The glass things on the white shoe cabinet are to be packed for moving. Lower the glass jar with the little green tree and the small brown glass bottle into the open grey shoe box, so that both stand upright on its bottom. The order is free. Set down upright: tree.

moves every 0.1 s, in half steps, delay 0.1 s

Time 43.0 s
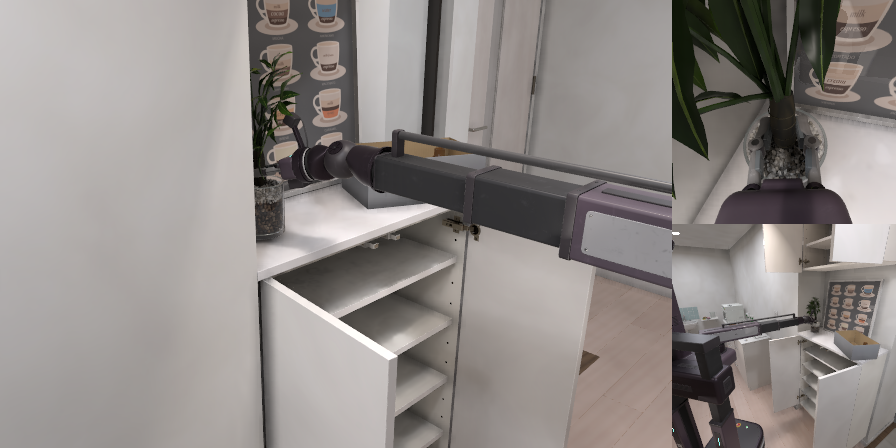C520 R463587562414524545547500589025e522576522

R502434498e504456499
R502442500e502456500
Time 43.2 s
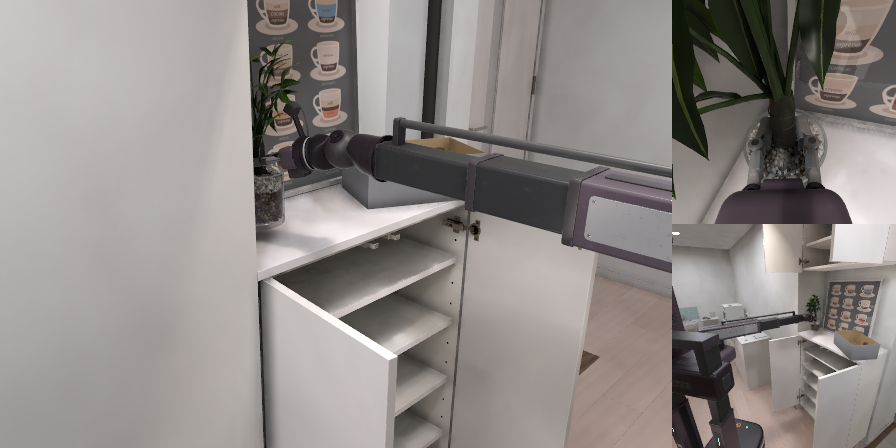C520 R463581562414523545547500589025e522571522

R502446500e502456500
R502444498e502456500
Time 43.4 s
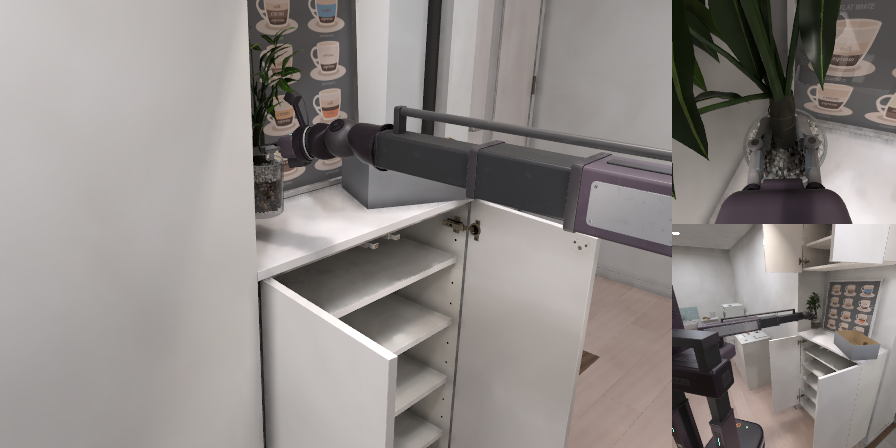C520 R463575562414522545547500588025e523566522

R502444498498500498500e502456498
R502446498e500456500
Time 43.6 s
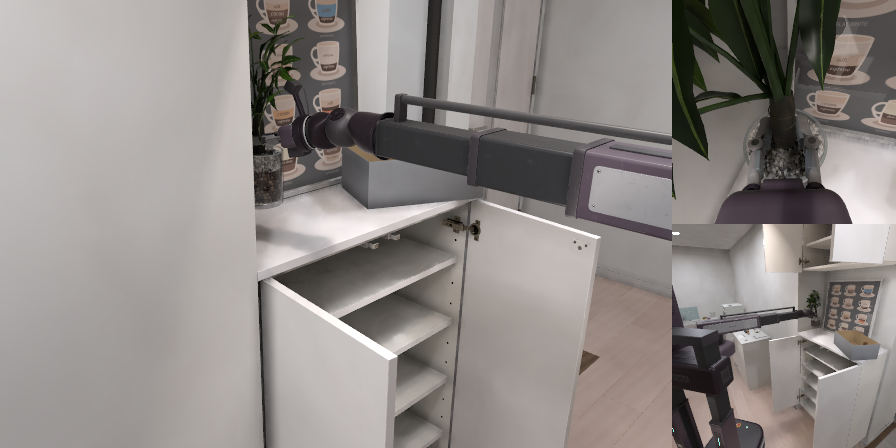C520 R463570562414522545547500588025e523561522

R502448498e500456500
R500448498e500456500
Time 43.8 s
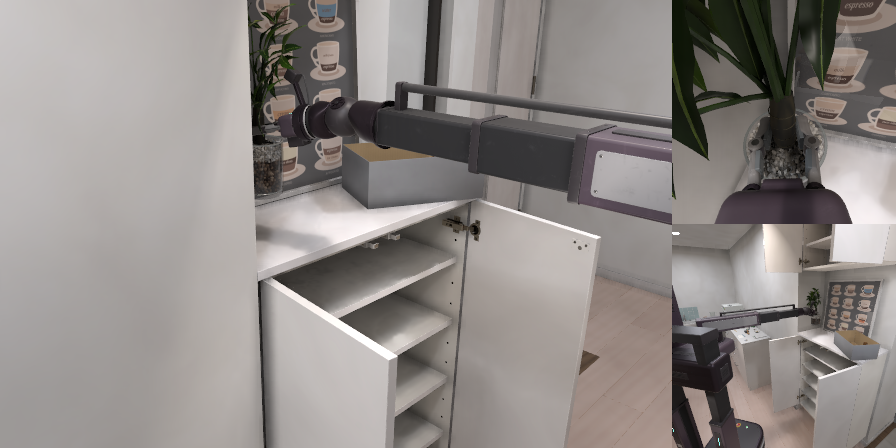C520 R463565562414522545547500588025e523556522

R500450498e500456500
R502458500e500456500
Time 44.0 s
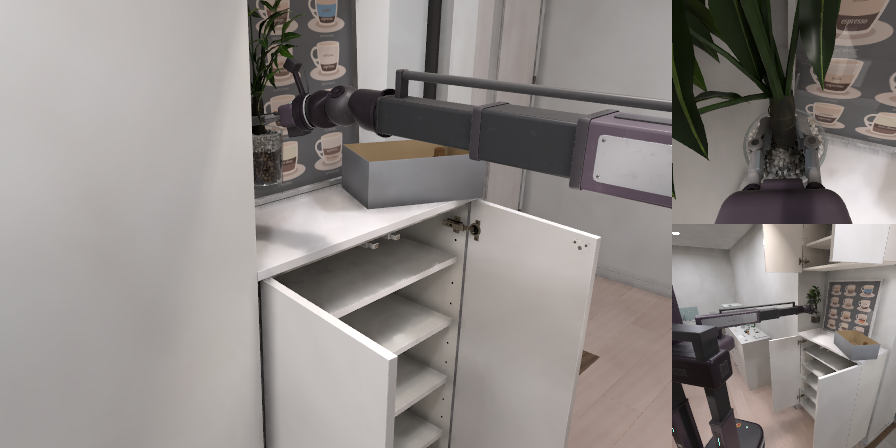C520 R463560562414522545547500589025e523551522

R502472500e500470502
hold
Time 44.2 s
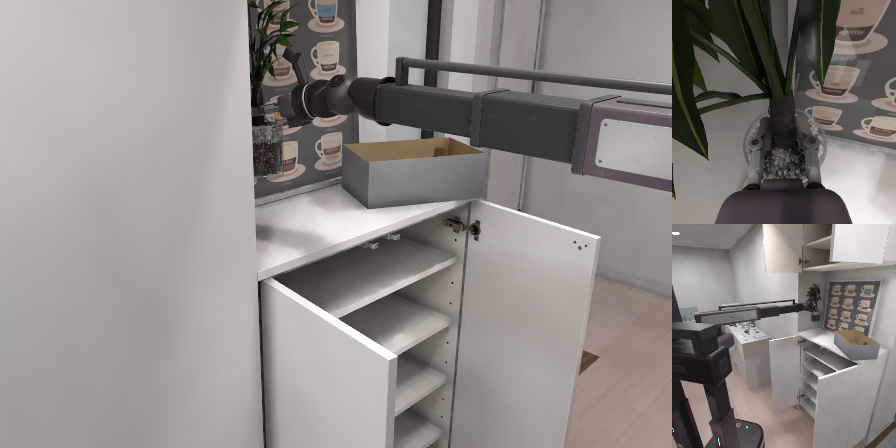C520 R463556562414524545547500588025e523546522

hold
R533498526500508502500
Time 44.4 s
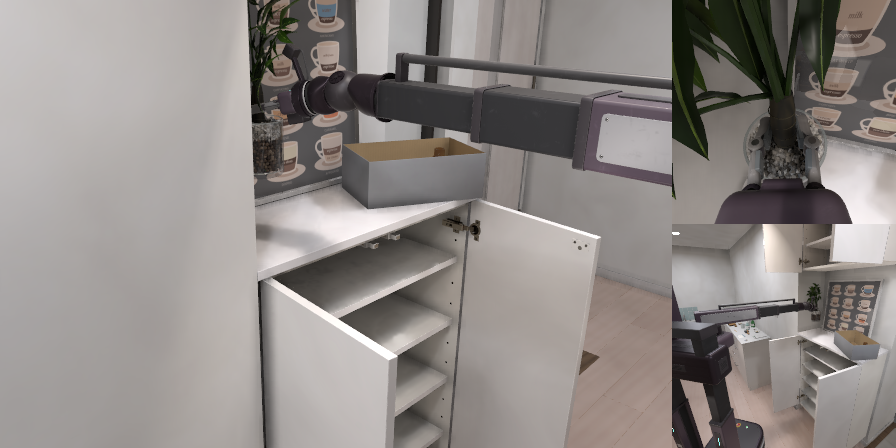C520 R463556562414524545547500589025e522544522

R566496557500516500500
R582496571500520500500
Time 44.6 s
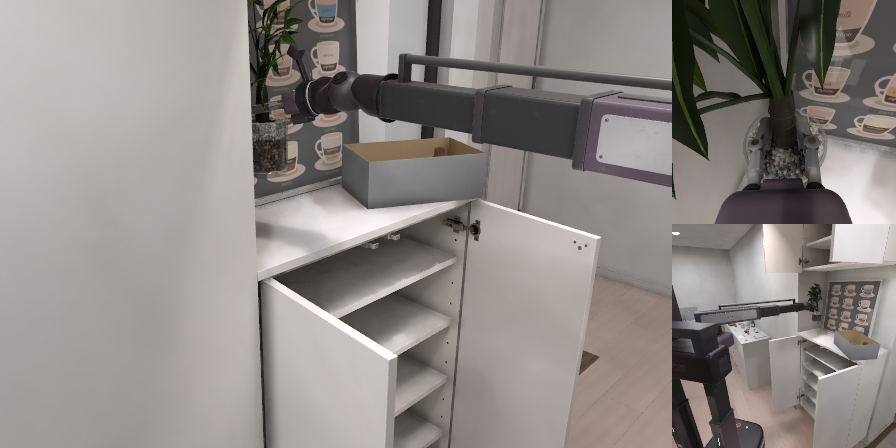C520 R467556566416524549550500586025e524544523

R580496568500520502500
R574498566502520502500
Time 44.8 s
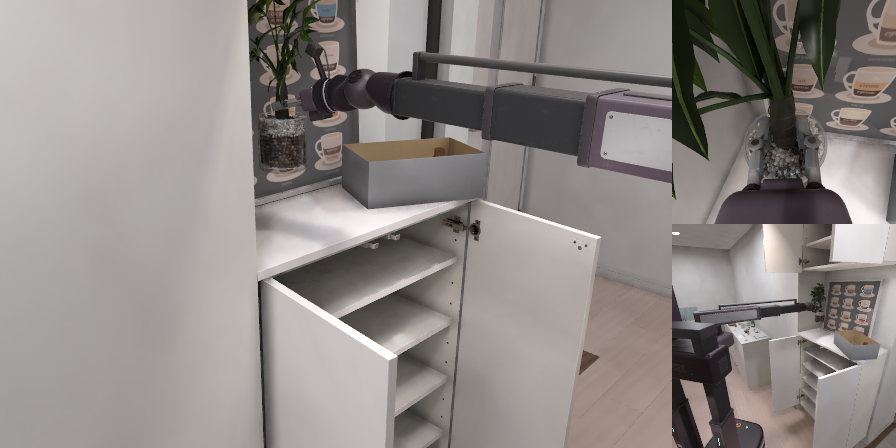C520 R476556574420524555556500583025e530544527

R574498566502520500500
R576498568500520500500
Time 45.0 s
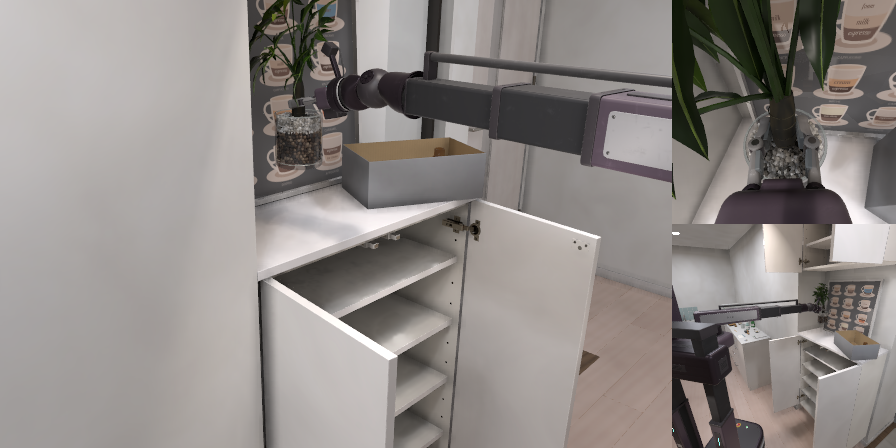C520 R484556581424523560562500578025e536544531

R578496568500520500500
R578496566500520500500
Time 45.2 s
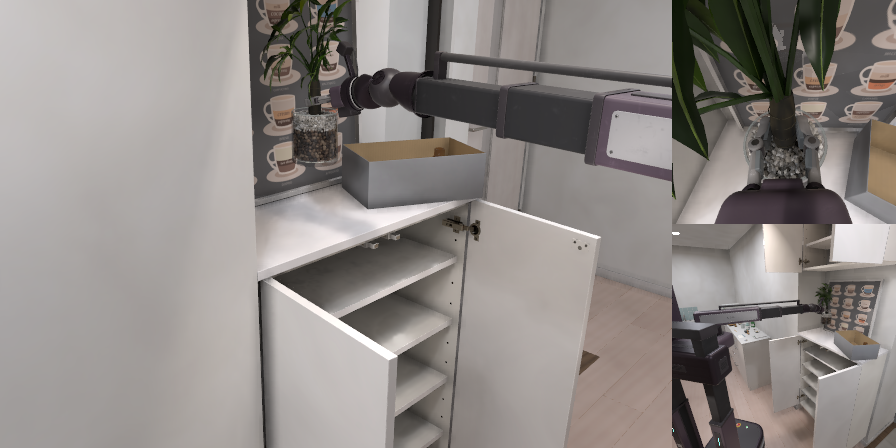C520 R493556589429524566568500573025e541544535

R576496566500520500500
R576496566500520500500
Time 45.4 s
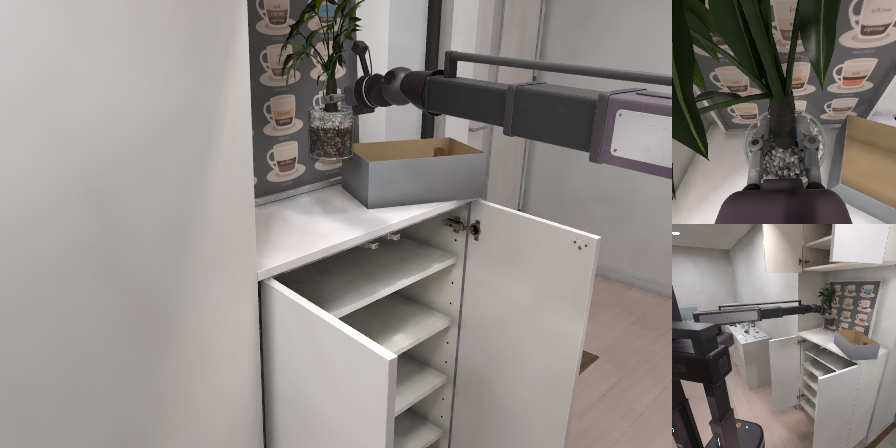C520 R501556596434524571573500568025e546544539

R576496568500520502500
R574496566498518502500
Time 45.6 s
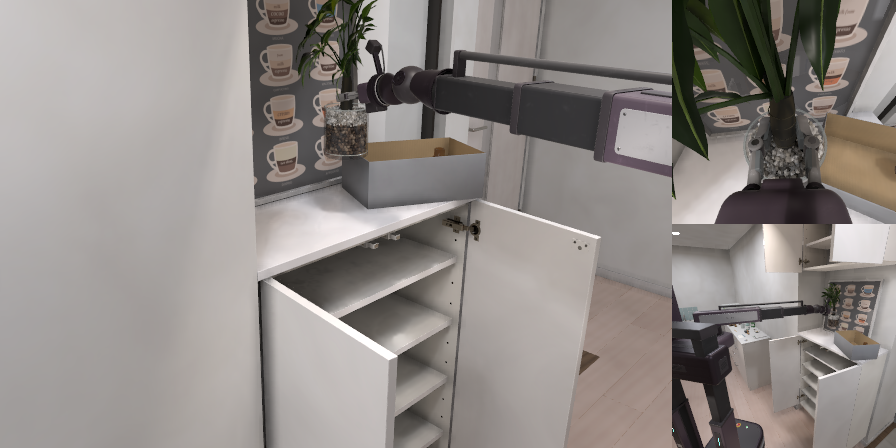C520 R509556604439524576578500563025e551544544

R576496566500518500500
R576496566500520500500
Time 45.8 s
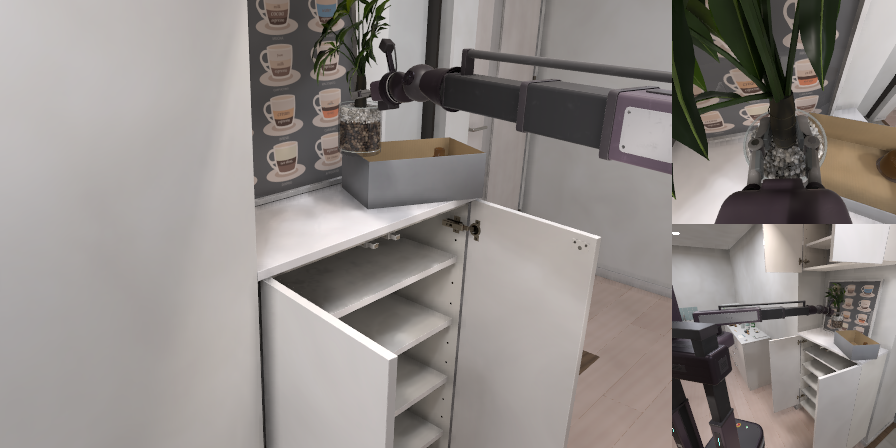C520 R518556611444524579582501557025e556544549

R576498568500520500500
R576498568500520500500
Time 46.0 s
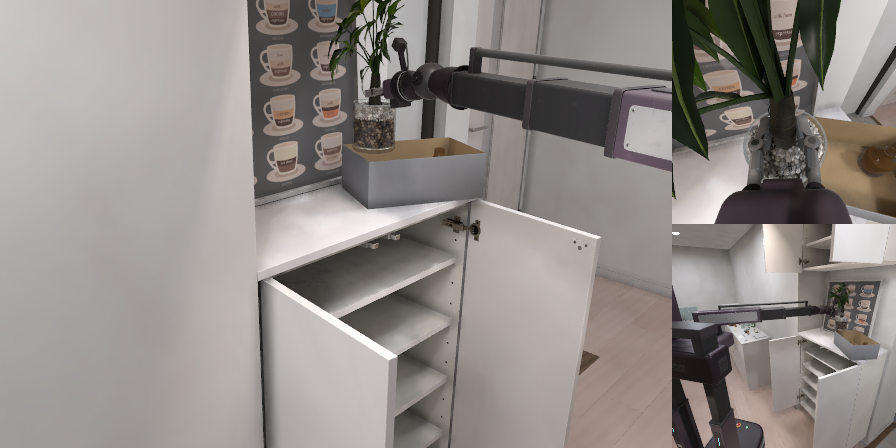C520 R526556619450524583586500551025e561544554

R573496563502520500500
R558496550502516502500
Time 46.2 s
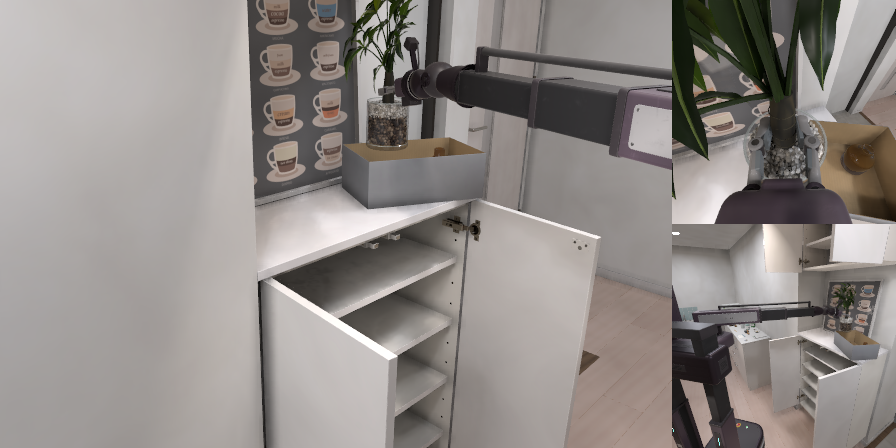C520 R534556626457524587590500545025e565544559

R540498533500510502500
R520498515
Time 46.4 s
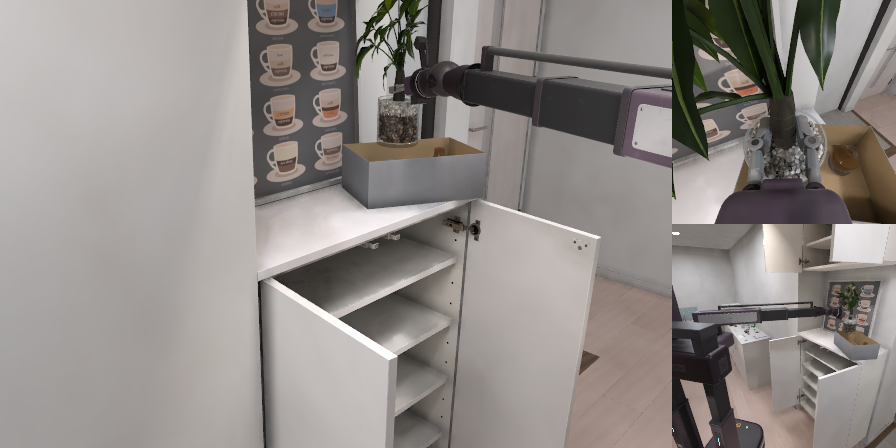C520 R540556631461524589592501540025e569544564

hold
hold
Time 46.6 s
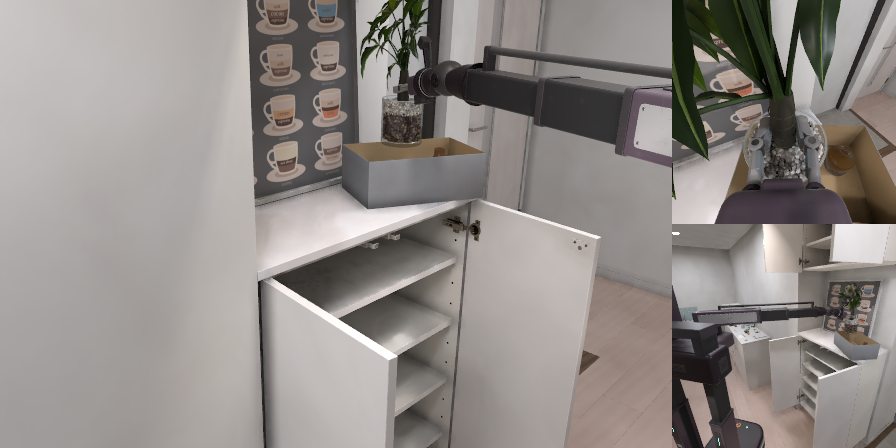C520 R542556633462524589592501539025e570544566

hold
hold
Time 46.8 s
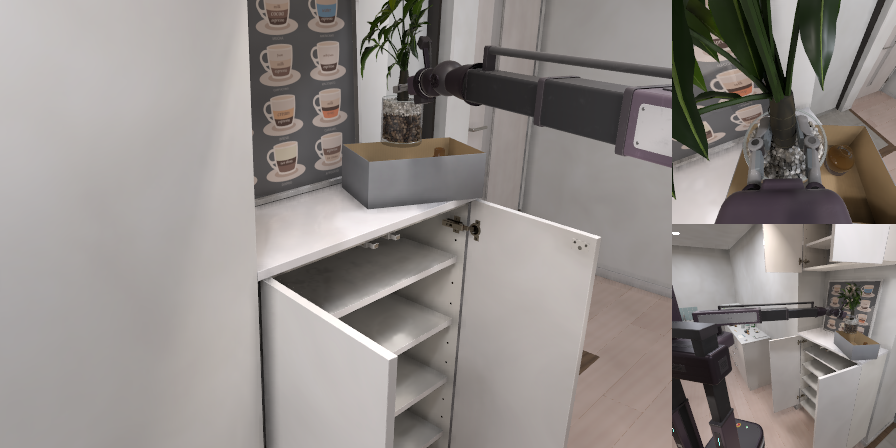C520 R542556633462524589592500539025e570544566

hold
hold
R500498496
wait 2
R500496498502500500500
R500500498
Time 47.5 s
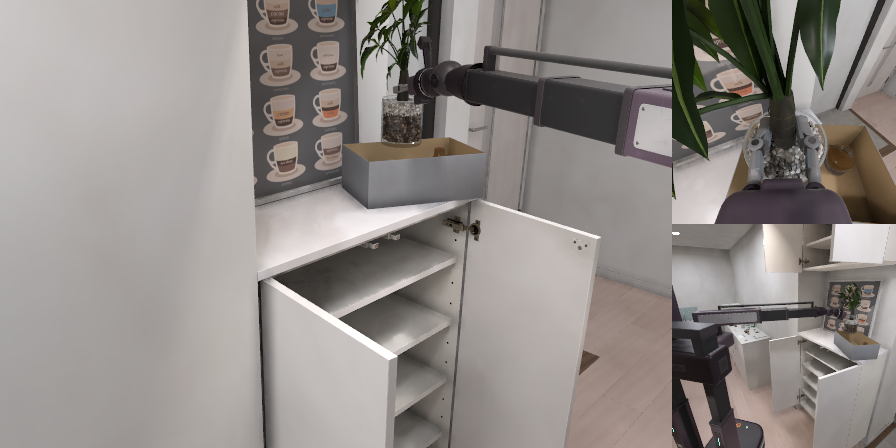C520 R542556632462524589592500539025e570544565

R500510498e498516498
R500524498e500528498
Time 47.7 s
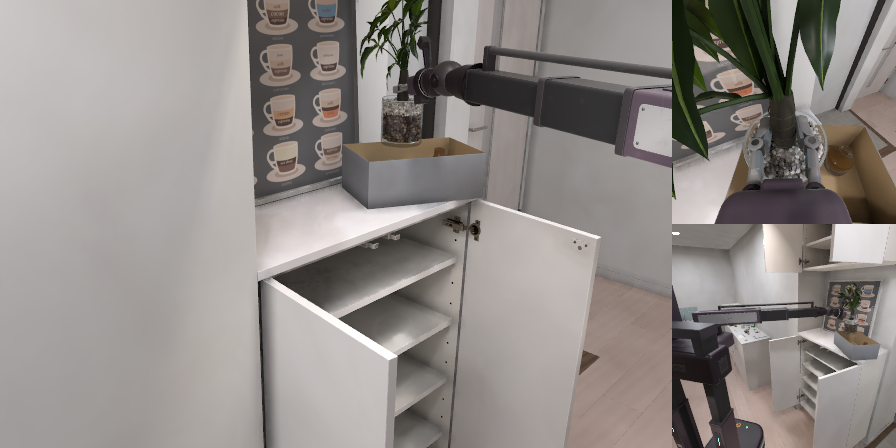C520 R542556632462524589592500539025e570544565

R500538498e500538500
R500548498e500544500
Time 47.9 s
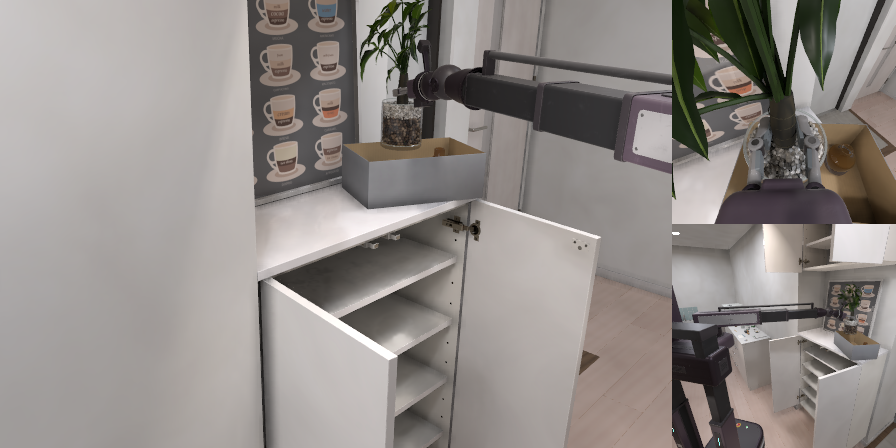C520 R542559632462524589592500539025e570547565

R502554498e498544500
R502552498e500544500
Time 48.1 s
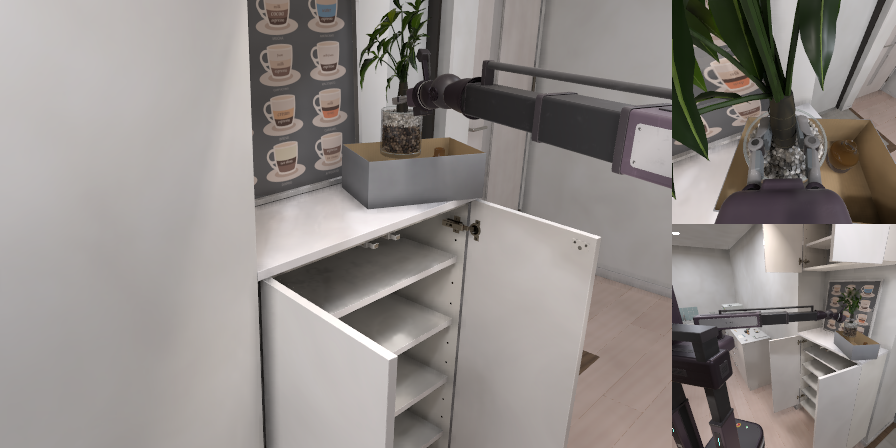C520 R542564632462524589592500539025e570552565

R500548498e500544500
R500546498e498544498
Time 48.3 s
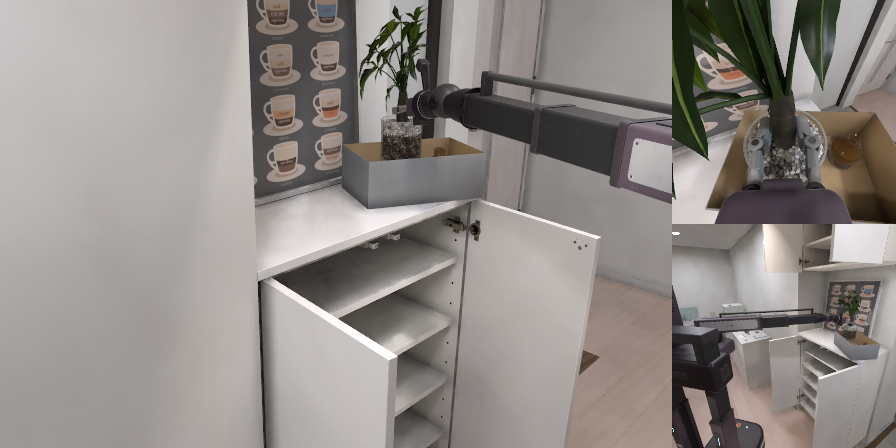C520 R542570632462526589592500539025e570557566

R500546496e498544498
R500548496e500544498
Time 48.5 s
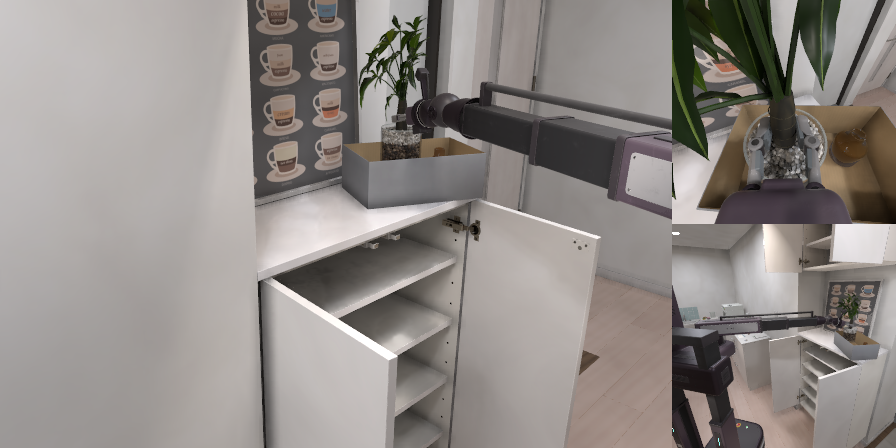C520 R542575632462525589592500539025e570562566

R500546498e500544500
R500546498e500544500
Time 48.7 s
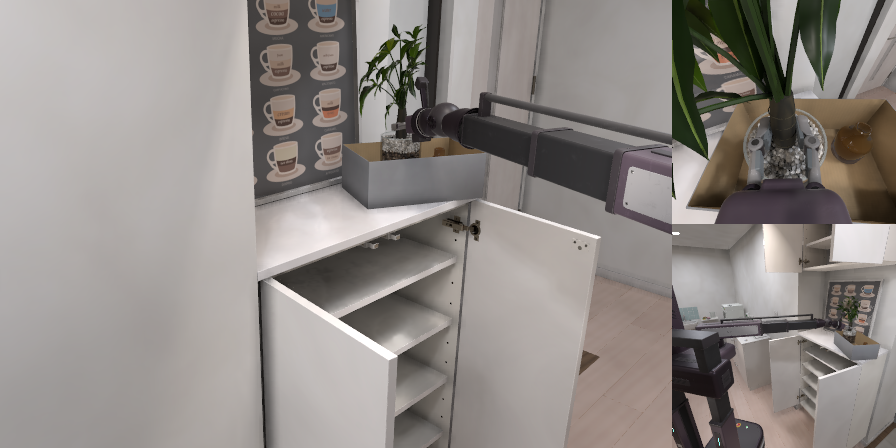C520 R542580632462525589592500539025e570567565

R502542498e500544498
R502532498e500542498
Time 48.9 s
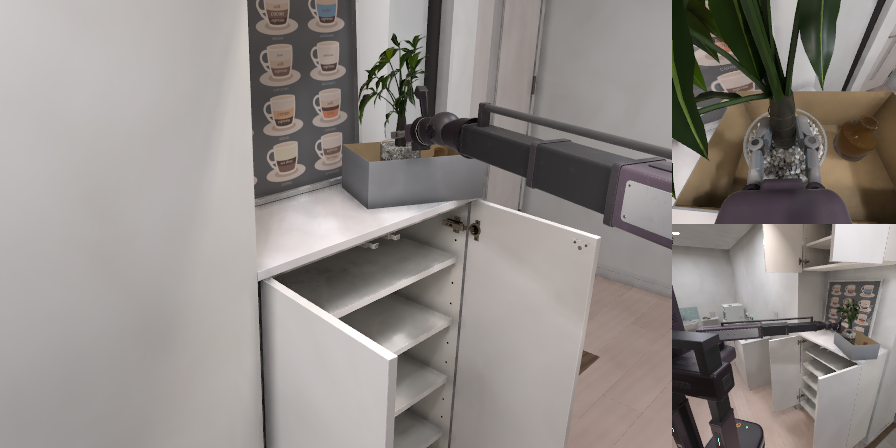C520 R542584632462525589592500539025e570572566

R500518498e500526500
hold
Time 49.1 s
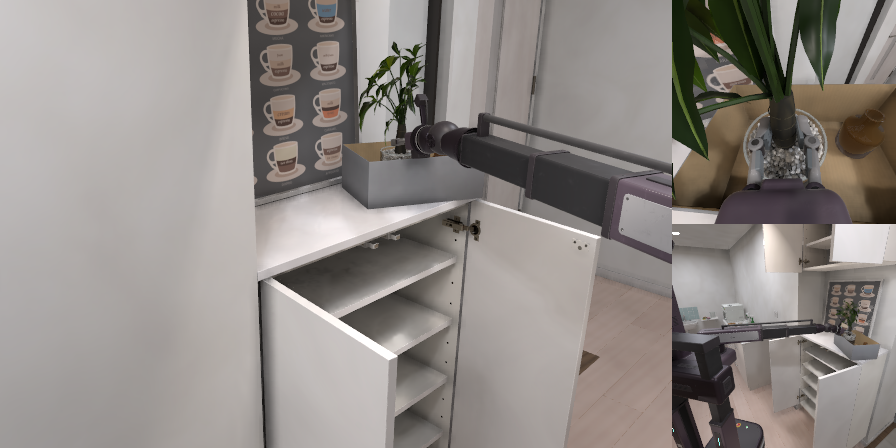C520 R542588632462524589592500539025e570577565

hold
hold
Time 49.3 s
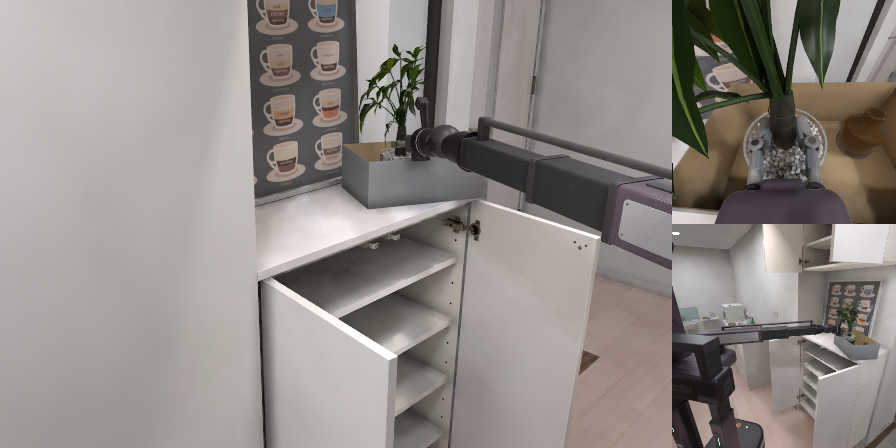C520 R542589632462523590592500539025e570578565

hold
R500496498
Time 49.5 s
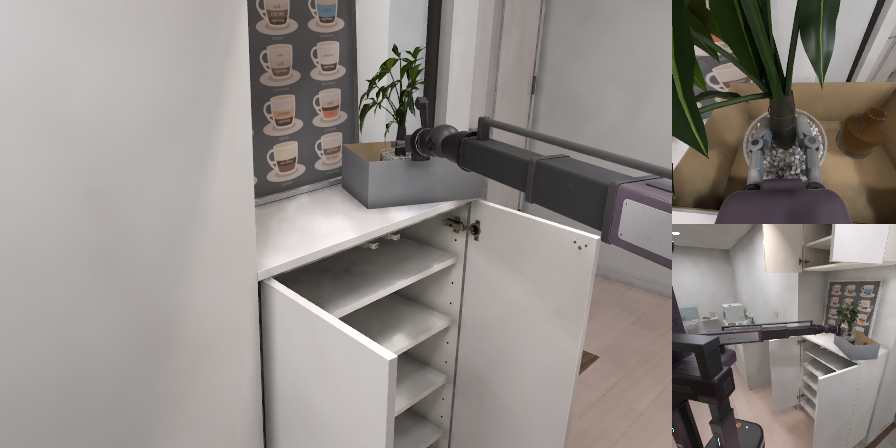C520 R542589632462523590592500539025e570578565

hold
hold
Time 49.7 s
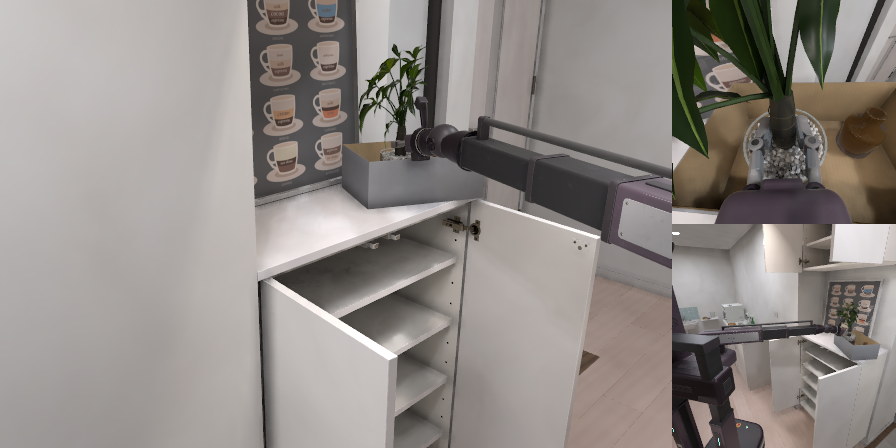C520 R542589632462524589592500539025e570577565

hold
R500500500502500500527
hold
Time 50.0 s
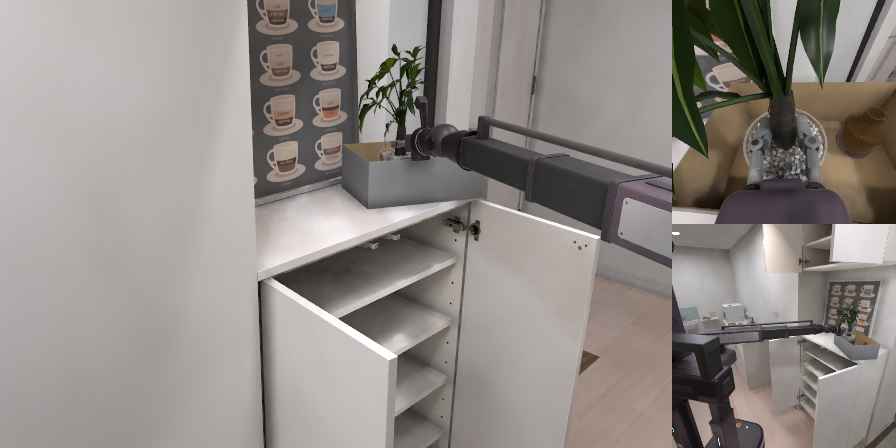C520 R542589632462524589592500539025e570577565

R500500498
hold
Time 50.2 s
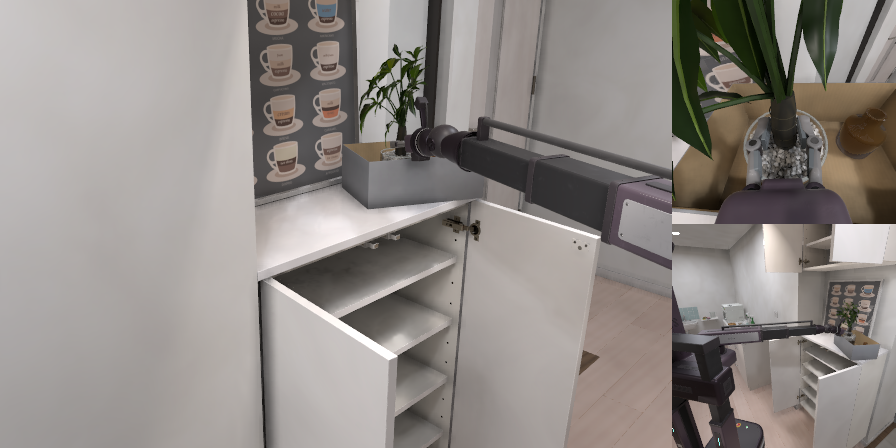C520 R542589632462523590592500539033e570578566

hold
hold
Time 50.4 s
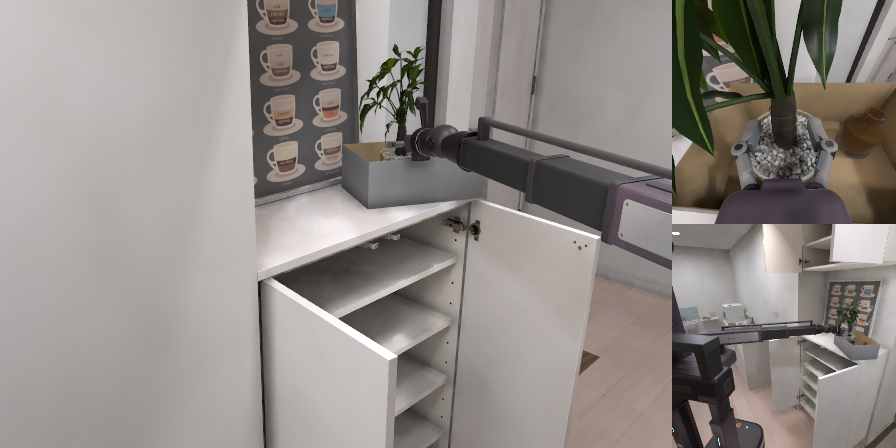C520 R542589632462523590592500539052e570578565

hold
R511498473
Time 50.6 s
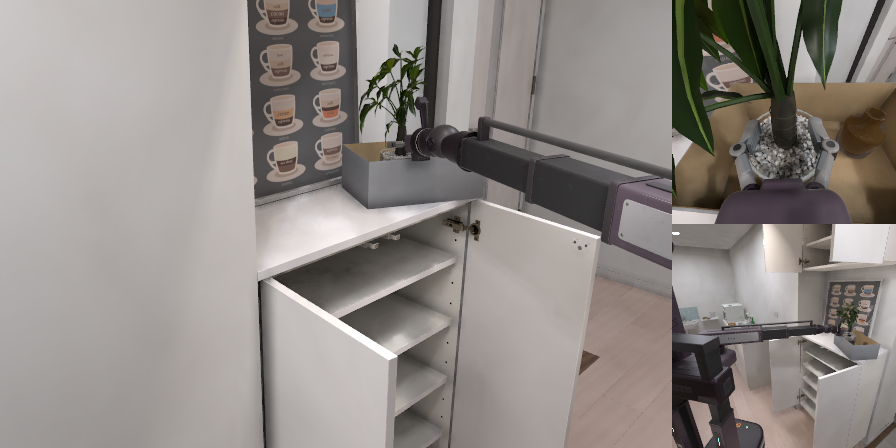C520 R542589632462523590592500539052e570578565

R528496435502500500500
R537492410504500502500
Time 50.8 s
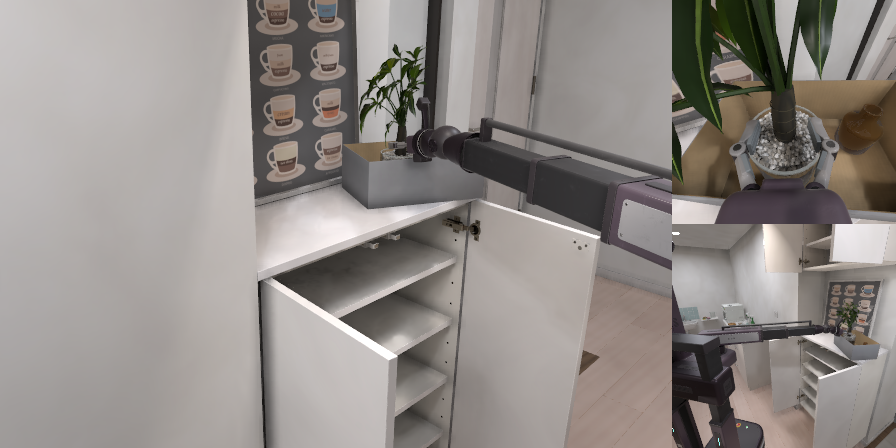C520 R544589628462523590592500539052e571578563

R540490406504500502500
R539492410504500502500
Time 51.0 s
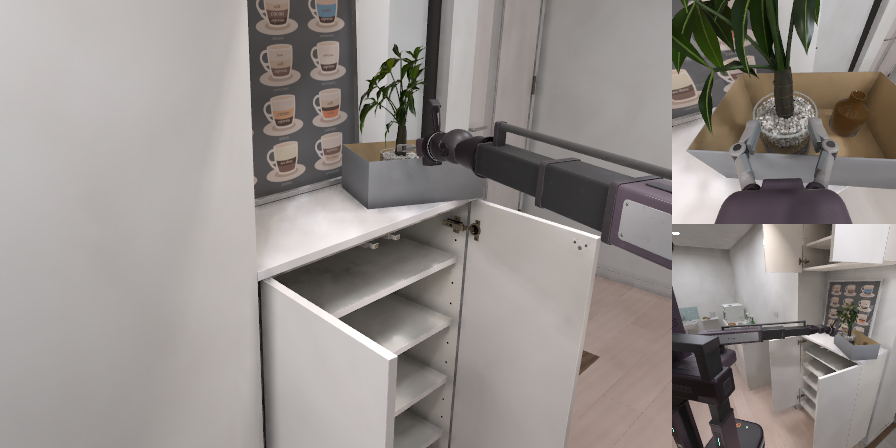C520 R548588618462521590592500539052e575578553

R537492412504500500500
R526492437504500500500
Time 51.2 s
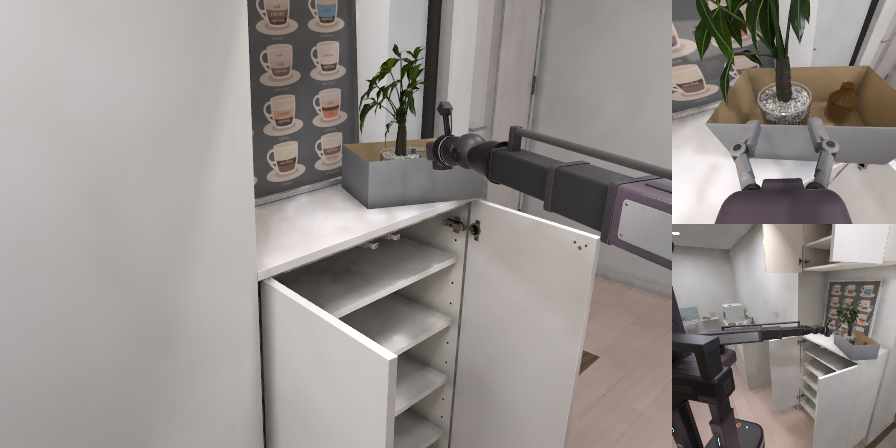C520 R552587608462519590592500539052e580578543

hold
R500500500
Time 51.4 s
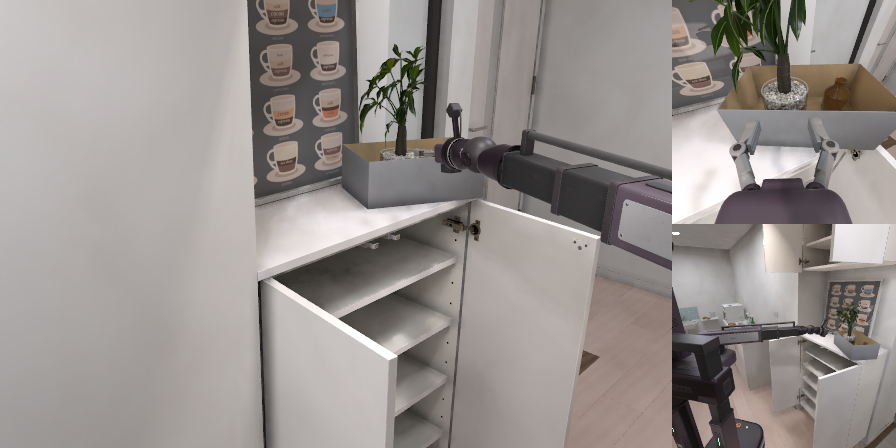C520 R555586602462518591592500539052e583578535

hold
hold
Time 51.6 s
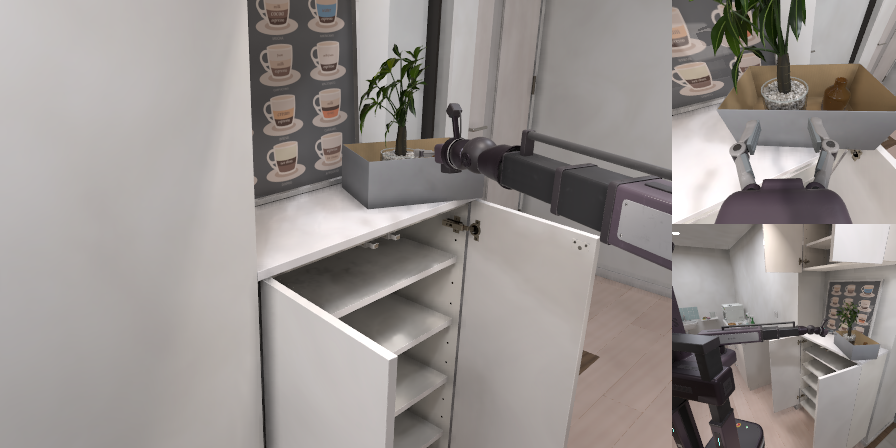C520 R554587602462518591592500539052e583578535

hold
hold
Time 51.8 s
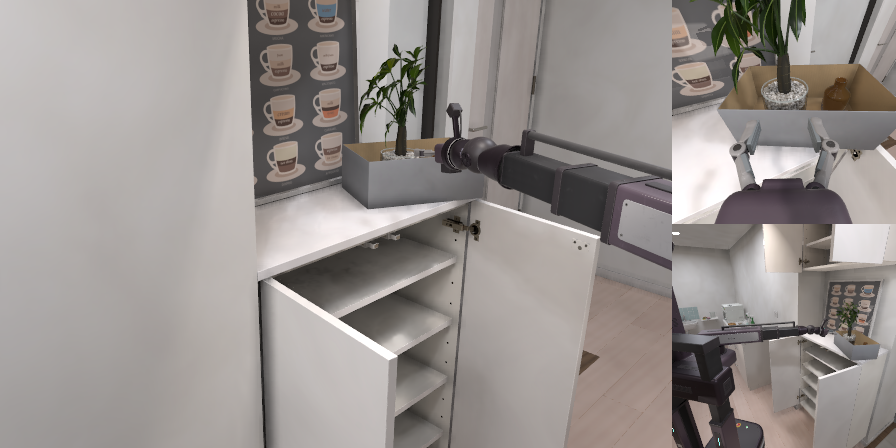C520 R555586602462518591592500539052e583578535

hold
hold
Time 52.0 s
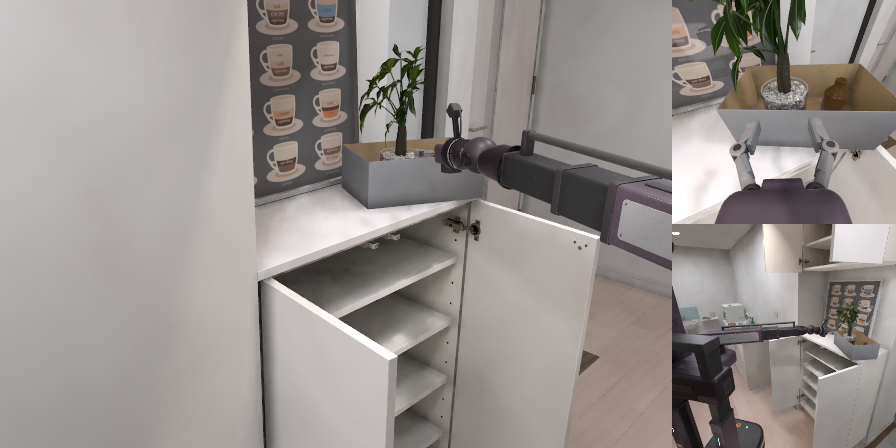C520 R554587602462518591592500539052e583578535

hold
hold
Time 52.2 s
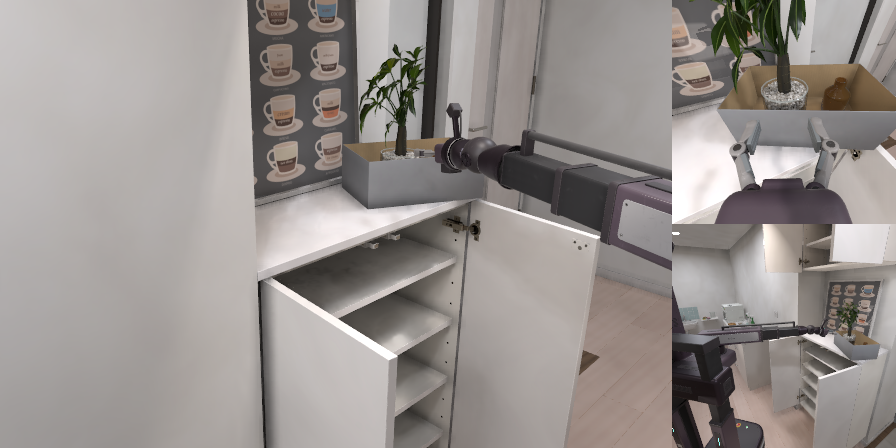C520 R555586602462518591592500539052e583578535

hold
hold
